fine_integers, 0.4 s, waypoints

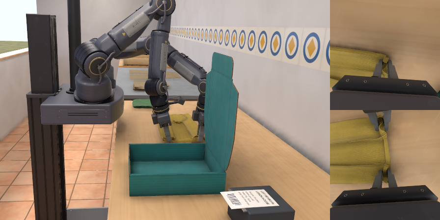R 362 -193 16, 27 9 -96, -1 -100 -9, 14. L 494 -196 16, -8 9 -99, 0 -100 -9, 15. Base. Camera 177 -1449 458, 13 96 -25, 99 -12 3
36229,-19265,1646,-30207,354,-4124,1434,49409,-19555,1564,-30520,2,1271,1457,0,0,0

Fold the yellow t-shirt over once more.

36195,-18869,1402,-30327,345,-4037,690,49343,-19179,1290,-30499,2,1424,703,-2,-3,-1
